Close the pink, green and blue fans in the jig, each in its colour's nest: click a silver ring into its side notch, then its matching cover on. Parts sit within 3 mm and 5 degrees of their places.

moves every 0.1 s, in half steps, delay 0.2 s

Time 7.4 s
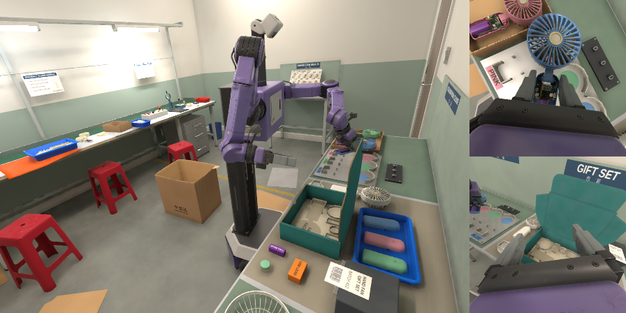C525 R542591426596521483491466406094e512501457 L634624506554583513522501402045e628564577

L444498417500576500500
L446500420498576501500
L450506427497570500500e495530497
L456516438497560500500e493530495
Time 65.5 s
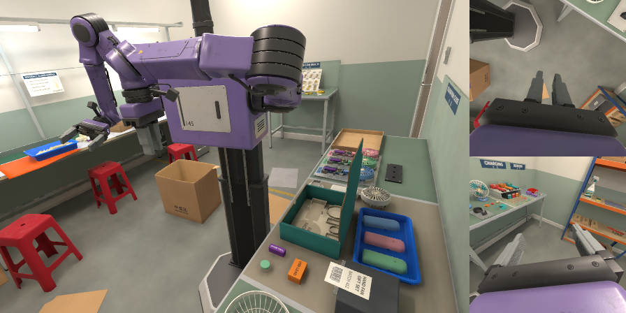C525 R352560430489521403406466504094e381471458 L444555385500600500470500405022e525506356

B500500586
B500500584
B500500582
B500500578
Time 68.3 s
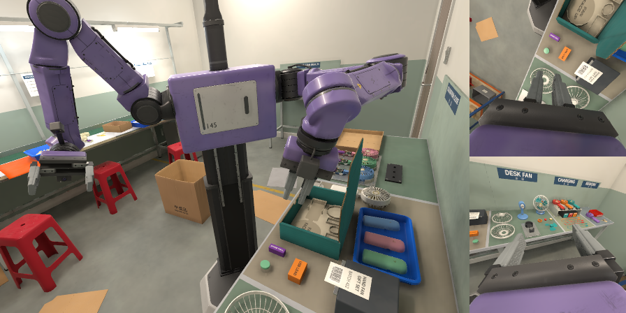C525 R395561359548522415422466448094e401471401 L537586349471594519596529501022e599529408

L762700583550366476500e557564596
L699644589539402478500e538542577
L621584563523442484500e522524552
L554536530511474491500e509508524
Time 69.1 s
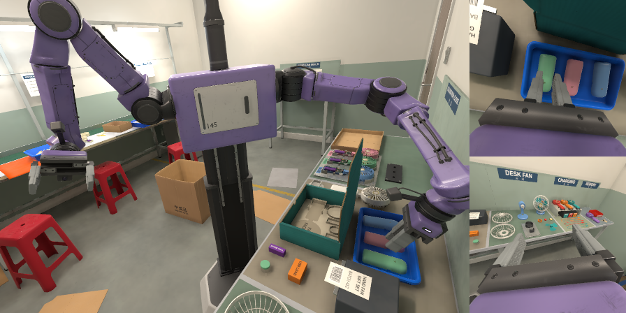C525 R395560359548521415422466448094e400471401 L591627362465591521550500586022e612543427

L500500500498500501534
hold
hold
hold
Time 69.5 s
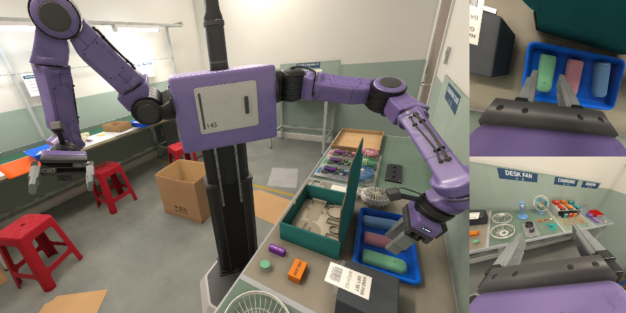C525 R395560359548521415422466448094e400471401 L591627362465591521551500586056e612543427

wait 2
L498524501
L497548503
L497568503502500499500
L497570503500498497500
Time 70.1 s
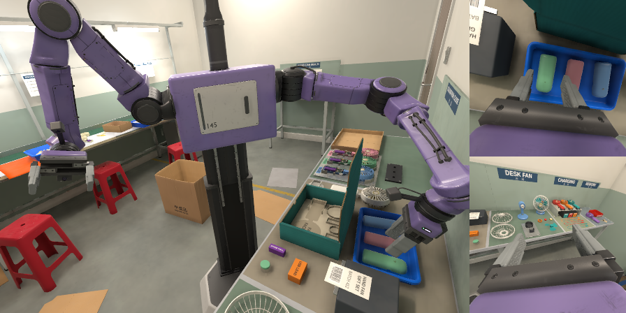C525 R395560359548521415422466448094e400471401 L590629362464591520550500586056e611544426

L496558501
L498544501
L500524500
hold
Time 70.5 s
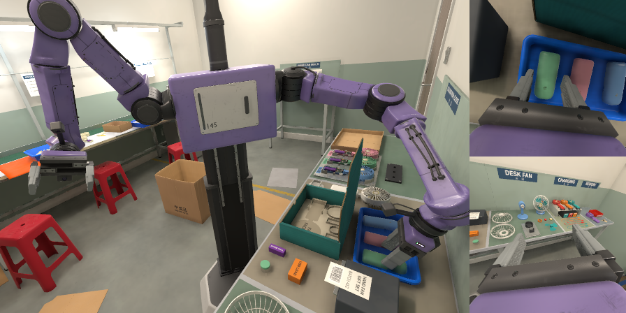C525 R395560359548522415422466448094e400471401 L590640362465591521550500587056e608548423

hold
hold
L500500500500500500460
L500500500500500500460
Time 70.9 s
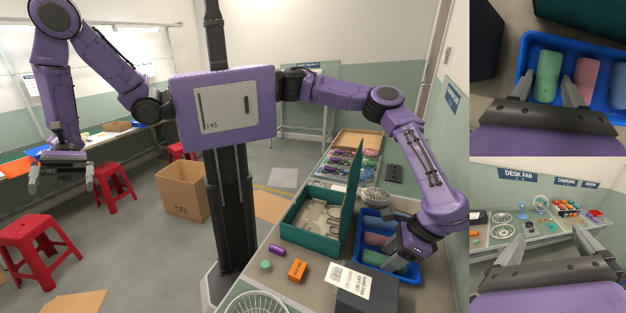C525 R395560359548521415422466448094e400471401 L590642362465592520550500587056e608549423

L500500500500500500460
L500500500500500500490
L500494500500500500490
L500472500500500500490e508492509
L501442502e517478520
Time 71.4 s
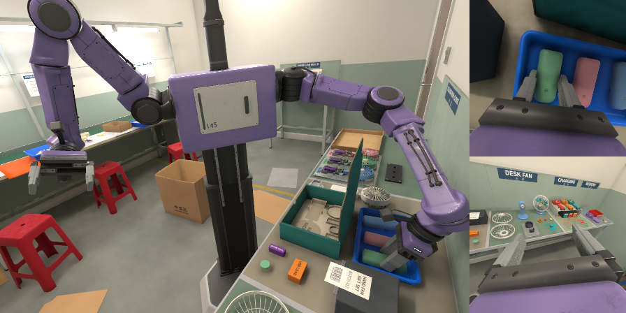C525 R395560359548521415422466448094e400471401 L590642362465592520550500587044e608549423

L507412512e527462535
L517400527e532454551
L539422559
L557456588
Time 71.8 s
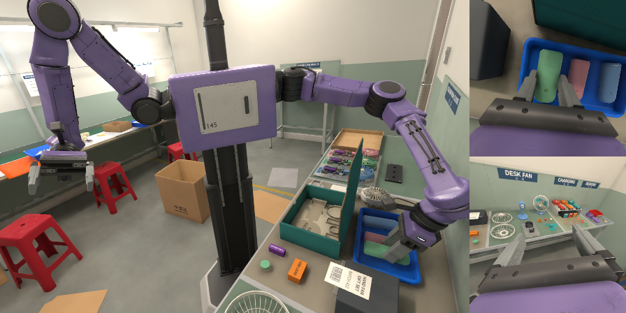C525 R395560359548521415422466448094e400471401 L591630363466592520550500587043e612543428

L570486609
L575498615
L576500616
L575500615
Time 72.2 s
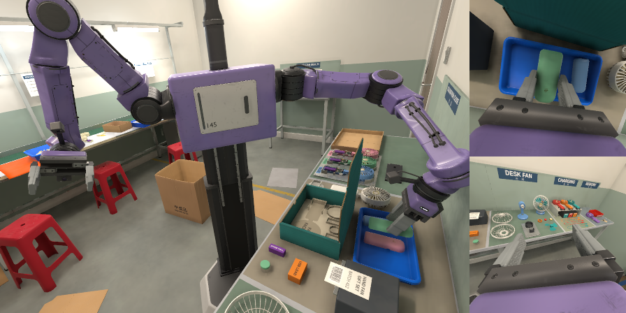C525 R395560359548521415422466448094e400471401 L602624380465592520550500587043e618538445

L573500616
L572500617
L567502621
L560500622
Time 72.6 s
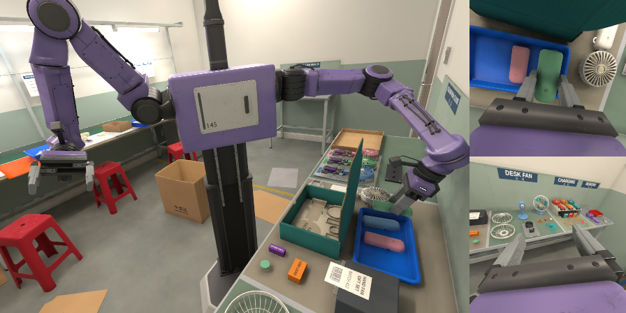C525 R395560359548521415422466448094e400471401 L615624399465592520550500587043e620536462

L551500624
L544500627
L536500631501502502500e475482586
L528500633e467478585
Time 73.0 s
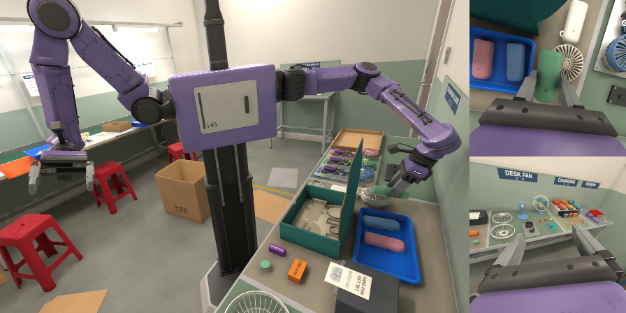C525 R395560359548521415422466448094e400471401 L626624421465592520550500587043e617534478

L519500635500504500500e461474582
L509500636e454474585
L499500636502504499500e450476581
L491498635e446476576
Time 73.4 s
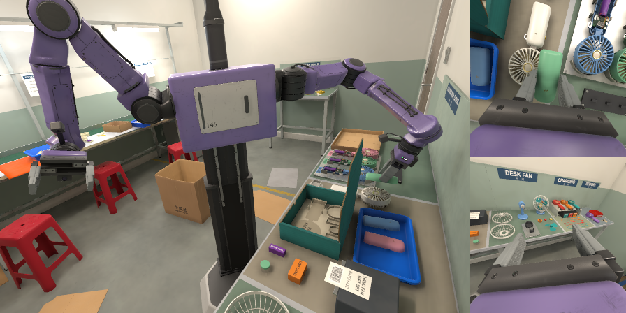C525 R395560359548521415422466448094e400471401 L630624444466592520551500586043e611530493

L482500635503504500500e441476573
L477500634e434482574
L474500634501504502500
L474500634
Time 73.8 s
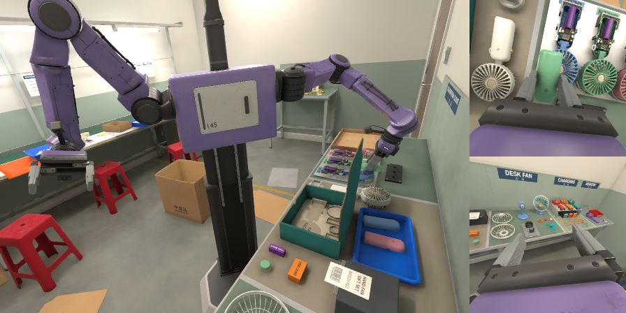C525 R395560359548521415422466448094e401471401 L628624468466592522553500585043e601526507

L474500634500504500500
L472502632e438464538
L473508627500504500500e459452519
L478518617e486452499
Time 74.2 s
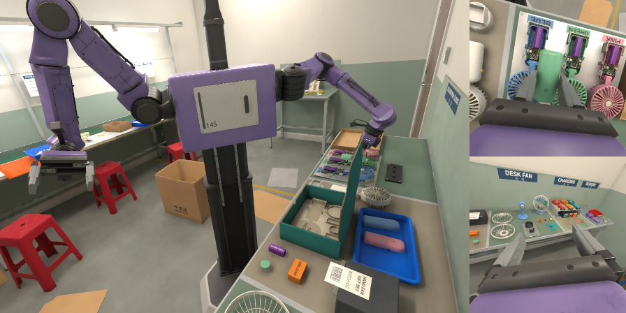C525 R395560359548521415422466448094e400471401 L624624491467592522554500584043e589522517

L485534585e510468487
L493546550e527492480
L497538518e526504484
Le515502490
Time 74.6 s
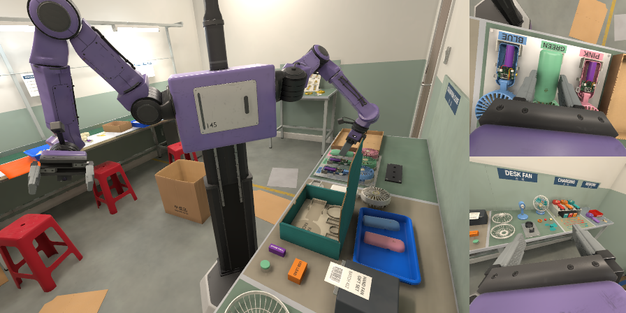C525 R395560359548521415422466448094e400471401 L621629508466592522555500583043e588516516

L500504500
hold
hold
L500514500
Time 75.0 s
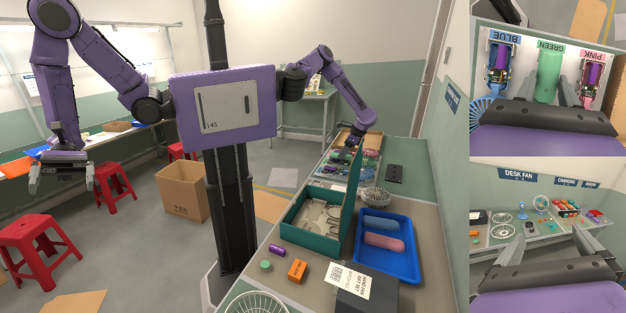C525 R395560359548521415422466448094e400471401 L621632509467592522555500583043e590516515

L503526500500502500500
L503534500
L500530500
L500524500
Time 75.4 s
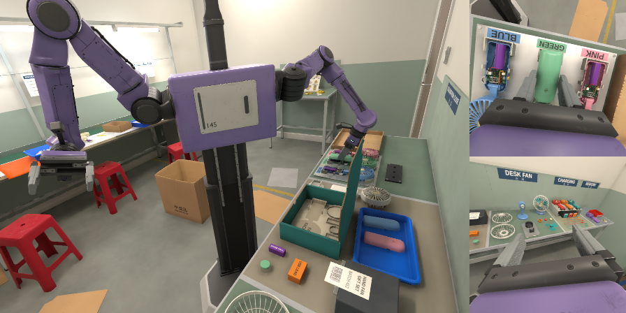C525 R395560359548521415422466448094e400471401 L621635509467591523556500583043e592518514

L500522500
L500522500
L500522500
hold
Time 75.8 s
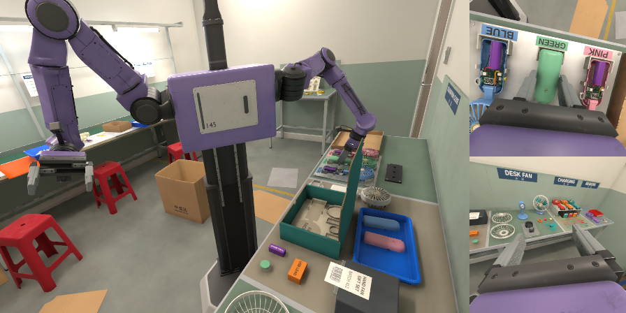C525 R394561359548521415422466448094e400471401 L621637509467592523556499583043e593520514

L500516500
L500510500
L500504500
L500502500
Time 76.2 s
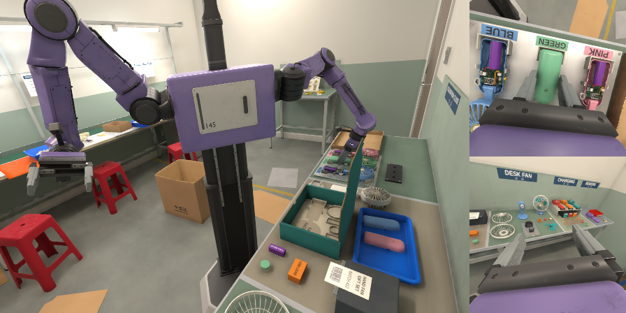C525 R394561359548521415422466448094e400471401 L621637509467592523556499583043e593520514

hold
hold
hold
L500502500500500500513
Le495504504
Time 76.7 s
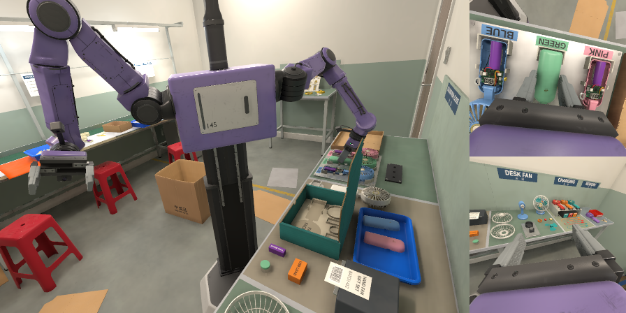C525 R395560359548521415422466448094e400471401 L621637509467592523556500583043e593519514

hold
hold
L500484500
L499460498
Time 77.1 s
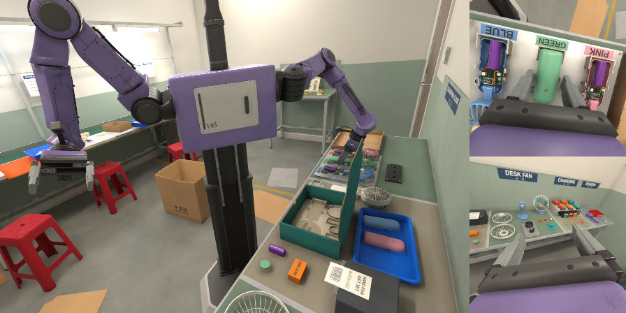C525 R395560359548521415422466448094e401471401 L621638509467592523556500583056e593520514

L502442480500498500500
L506436451500496500500
L510450416500494500500e513478484
L514472389501492502500e532494473
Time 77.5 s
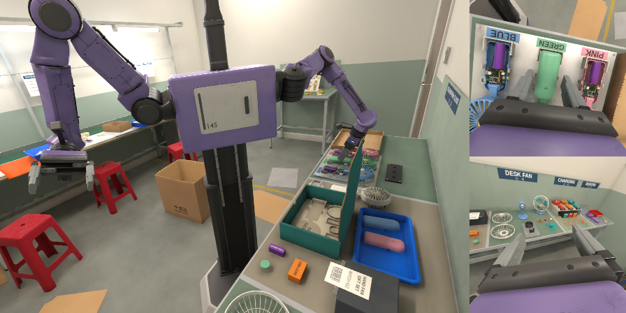C525 R395560359548521415422466448094e400471401 L621631507467592523556499583056e591514514

L517492374500492503500
L518502368498492501500
L519504370498492501500
L518504368500492500500
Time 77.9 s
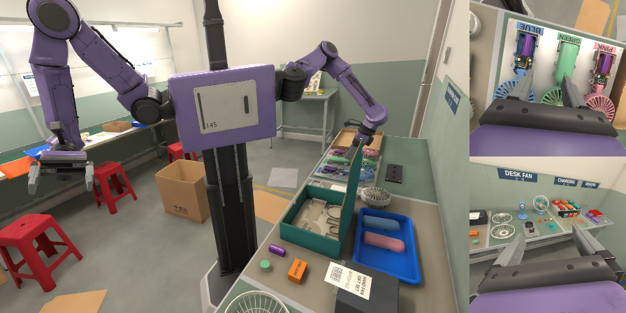C525 R395560359548521415422466448094e400471401 L623626488466591522552499585056e597514508

L516502369500490500500
L516502369500490500500
L516502369500490500500
L515504368498492501500
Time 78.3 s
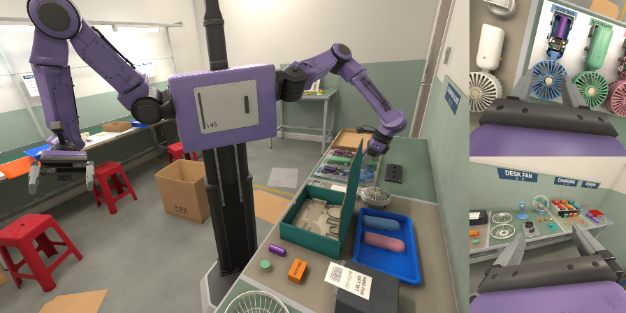C525 R395560359548521415422466448094e400471401 L626626465464591520548499588056e607519498

L509504367497492500500
L499504368497492500500
L486502371499492498500
L470502374
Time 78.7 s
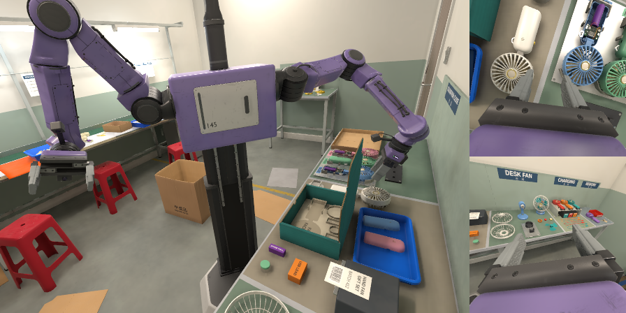C525 R395560359548521415422466448094e400471401 L628627442463591518543500590056e614526487

L458502378
L445502381
L438502388
L434502393
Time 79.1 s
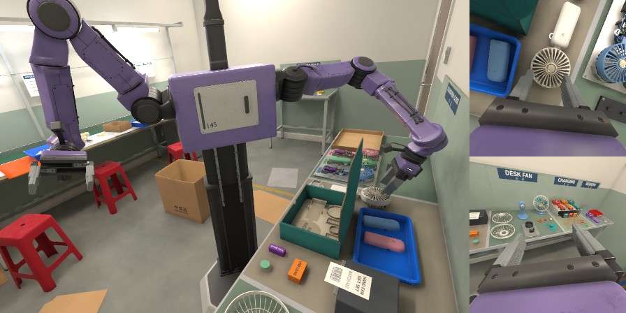C525 R395560359548521415422466448094e400471401 L622628420463591517540500592056e618532475

L440504407
L453508428
L469508453
L485506476
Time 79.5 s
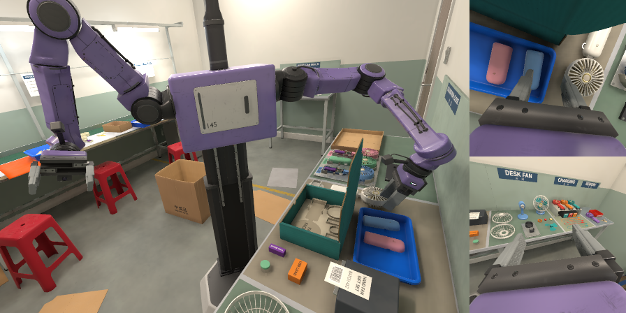C525 R395560359548521415422466448094e400471401 L611628403463591517540500591056e619537465

hold
hold
hold
hold
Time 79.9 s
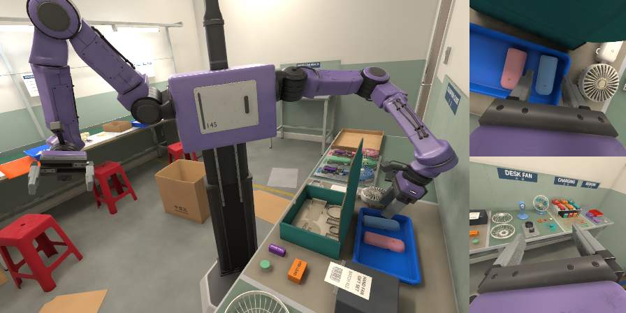C525 R395560359548521415422466448094e400471401 L608629398463591516540500592056e619538462

L500522500500502500496
L502544499
L502552499
L500544497
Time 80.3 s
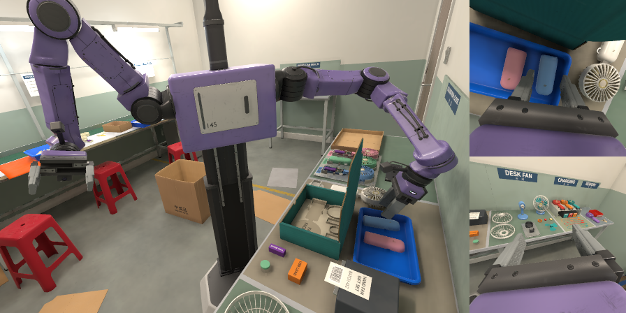C525 R395560359548521415422466448094e400471401 L608632398463591517541500591052e619539461

L500534500
L498528501500500500500
L500524500
L500522500
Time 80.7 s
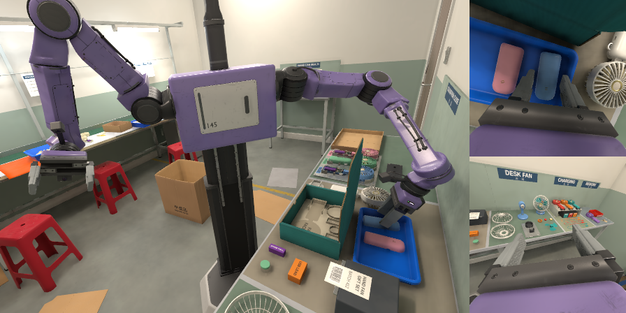C525 R395560359548521415422466448094e400471401 L608639398463591517541500591052e619542457

L499516498
hold
hold
hold
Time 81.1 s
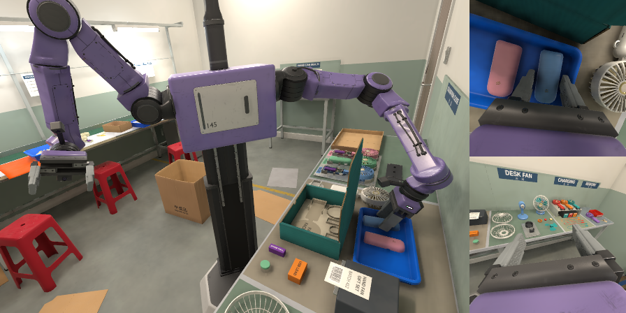C525 R395560359548521415422466448094e400471401 L608642398463591517541500591052e619543456

L500500500500500500460
L500500500500500500460
L500500500500500500460
L500500500500500500490
L501496502500500500490
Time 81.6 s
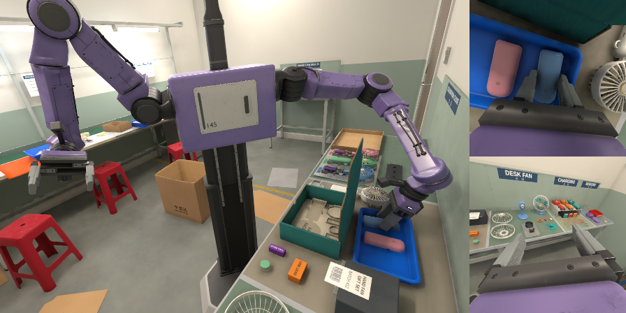C525 R395560359548521415422466448094e400471401 L608642398463591517541500591044e619543456

L501472502500500500490
L501444502
L508414509
L515402524
L533422556
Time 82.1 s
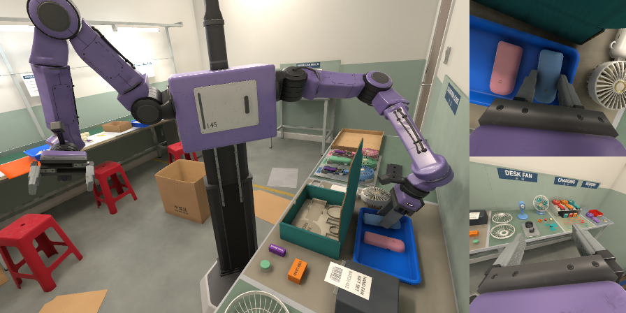C525 R395560359548521415422466448094e400471401 L609637398463592516541500591044e619540460

L552454584
L564484608
L566496617501500502500
L556502623e480466569
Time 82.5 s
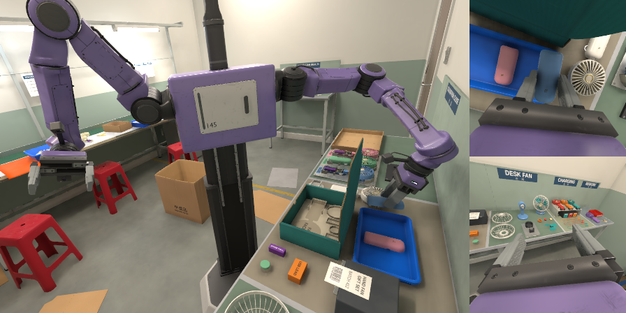C525 R395560359548521415422466448094e400471401 L615624408463592516541500591044e618534473

Re503500500 L540500626e475462567
L517500629502504499500
L497500630502508499500
L476498630500512500500
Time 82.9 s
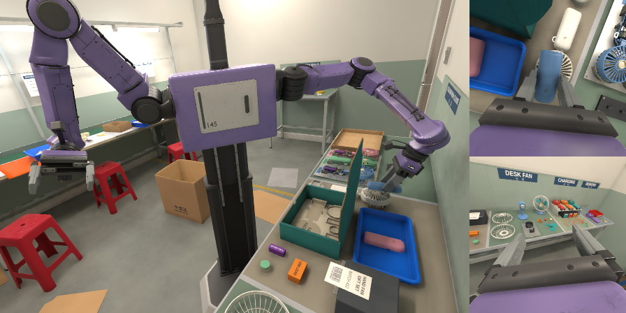C525 R395560359548521415422466448094e400471401 L625624429463591517541500591044e615527485

L460500627501512502500
L448500625501512502500
L444500623501510502500
L442498621500510500500
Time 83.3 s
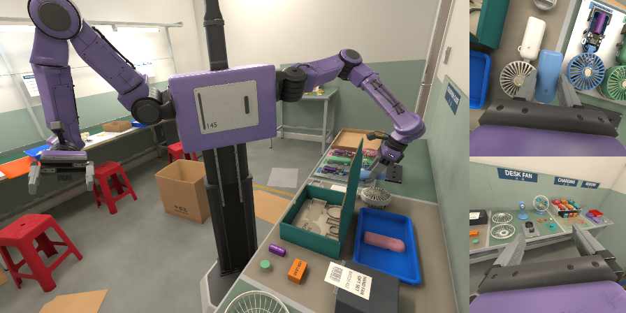C525 R395560359548521415422466448094e400471401 L621624452464591519547500588044e607520499

L444500620500510500500
L446508616500510500500
L451520606501510502500
L465536576e472502526
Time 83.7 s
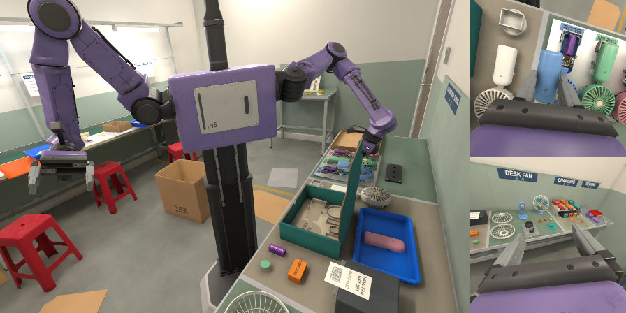C525 R395560359548521415422466448094e400471401 L612624473466592521552500585044e595513509

L481546542
L494538518500502500500
hold
hold
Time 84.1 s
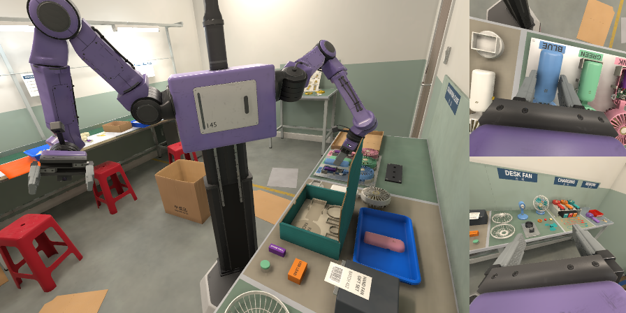C525 R395560359548521415422466448094e400471401 L606631486466591523555500583044e593514512

L499500498
hold
L500502500
L500514500
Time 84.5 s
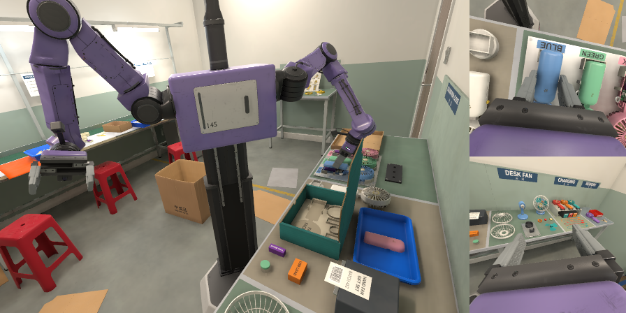C525 R395560359548521415422466448094e400471401 L606632486466591523556500583044e593514512

L501526502500498500500
L500530500
L501528502
L502524499
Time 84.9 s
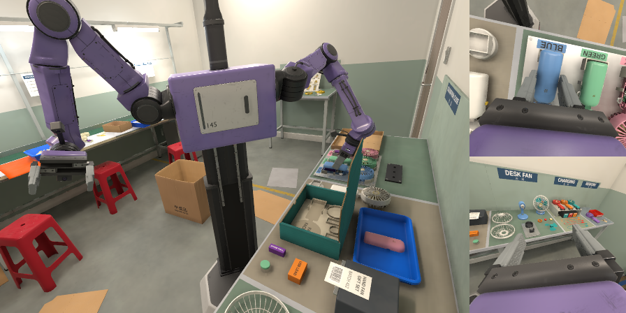C525 R395560359548521415422466448094e400471401 L606635486466591523555500583044e595516511

L500522500
L500522500
L500524500
L500520500
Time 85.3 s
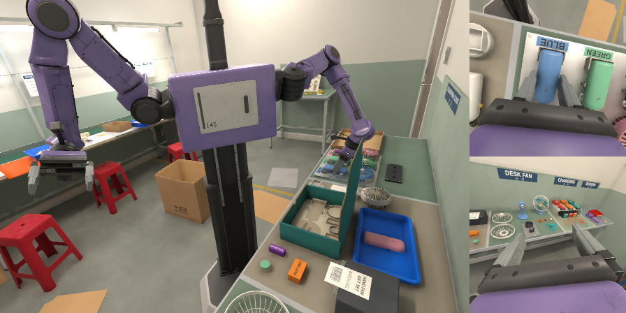C525 R394561359548521415422466448094e400471401 L606637486466591523555500583044e596518510

L500516500
L500510500
L500504500
L500502500
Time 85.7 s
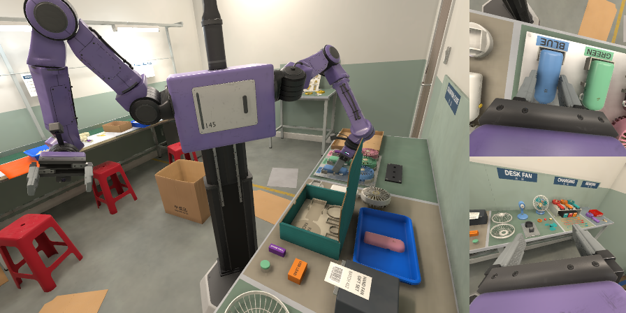C525 R394561359548521415422466448094e400471401 L606638486467592523555500583044e596518510

hold
hold
hold
L500500500500500500500
